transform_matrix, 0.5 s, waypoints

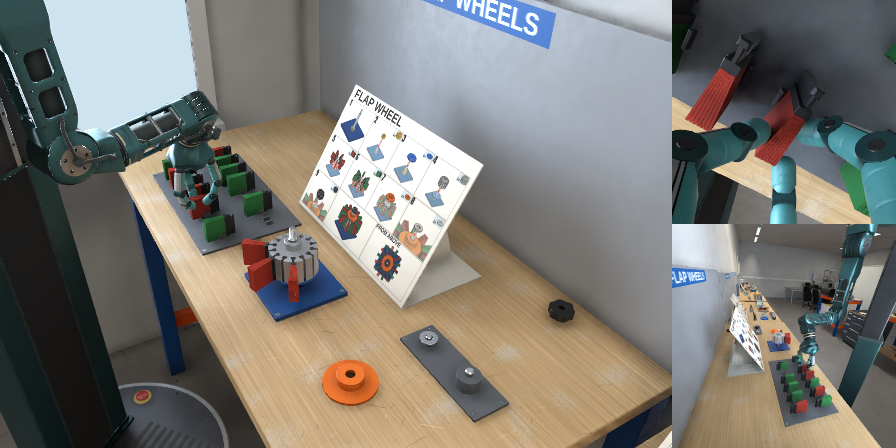R 121 299 50, 0 0 -100, 83 -56 0, 23, tips 0 -20 153, 17 10 153, -18 10 152. Base. Camera 833 -650 765, -31 77 -56, 93 37 0
matrix: 0.563 0.827 -0.001 0.121 0.827 -0.563 0.002 0.299 0.001 -0.002 -1.000 0.050; gripper: 0.023; thumb: 0.000 -0.020 0.153; index: 0.017 0.010 0.153; middle: -0.018 0.010 0.152
base: 0.000 0.000 0.000

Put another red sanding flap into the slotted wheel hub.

matrix: 0.577 0.817 -0.001 0.123 0.817 -0.577 0.002 0.298 0.001 -0.001 -1.000 0.062; gripper: 0.000; thumb: 0.000 -0.008 0.147; index: 0.004 0.002 0.146; middle: -0.006 0.003 0.146
